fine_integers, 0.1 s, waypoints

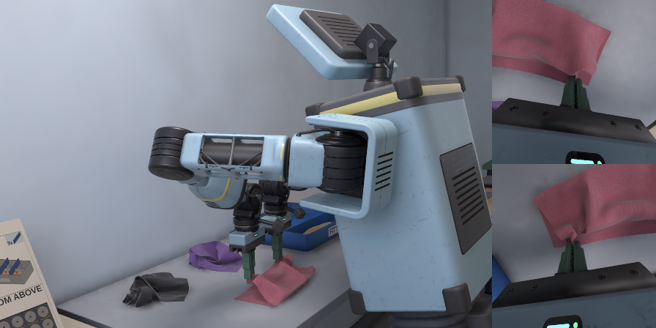R 388 -70 57, 0 0 -100, -16 99 0, 3. L 363 101 58, 0 0 -100, -14 99 0, 2. Base. Camera -446 1148 534, 60 -79 -14, -80 -60 -5
38790,-6950,5744,2450,-31306,-76,279,36286,10115,5828,2176,-31319,56,240,0,0,0

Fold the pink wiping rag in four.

39491,-6869,4145,2446,-31320,-75,516,37089,10295,4328,2179,-31334,60,0,-14,-11,-5
